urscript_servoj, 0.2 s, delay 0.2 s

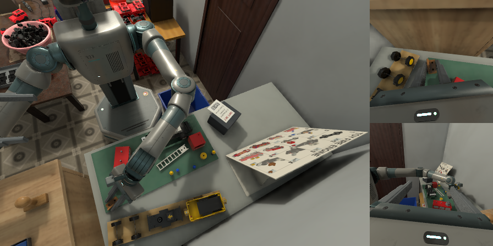R joints 48 54 11 120 -57 75 -8, 464 -269 1094, 30 94 -13, 95 -31 -3, 128. L joints 94 5 -89 62 -72 52 -23, 760 -196 823, 18 -67 -72, -97 -26 0, 30. Torso joints 447. Base. Camera 866 8 1556, -36 27 -90, 46 88 8
servoj([0.8351, 0.9509, 0.1843, 2.0929, -0.9887, 1.3160, -0.1358]) # right
rq_move(0) # right
servoj([1.6404, 0.0833, -1.5504, 1.0781, -1.2567, 0.9023, -0.3983]) # left
rq_move(195) # left
set_torso([0.447])
set_base([0.000, 0.000, 0.0000])

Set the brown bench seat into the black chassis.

servoj([1.6594, 0.0961, -1.5545, 1.1058, -1.2655, 0.8937, -0.3584]) # left
rq_move(252) # left
